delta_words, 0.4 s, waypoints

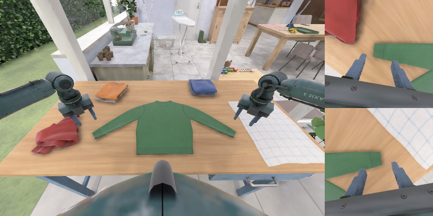R 382 435 360, 0 100 0, 82 0 -58, 56. L -353 434 359, 0 100 0, 82 0 58, 56. Base. Head 0 45. Camera 1364, 0 70 71, 100 0 0

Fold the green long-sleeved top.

R left 9 down 12 away 8 cw 5 L right 12 down 12 away 9 ccw 5 E500500
